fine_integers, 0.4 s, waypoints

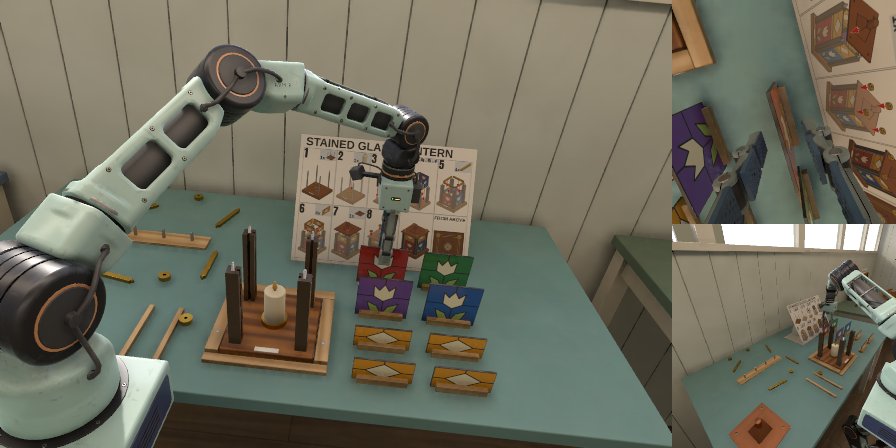R 528 -409 98, 3 0 -100, 100 0 3, 43. Base. Camera -325 -319 657, 86 2 -51, 7 -99 8
52825,-40926,9764,22030,22071,385,4280,0,0,0

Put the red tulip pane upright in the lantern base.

52825,-40946,9794,22026,22055,383,280,-8,-18,0
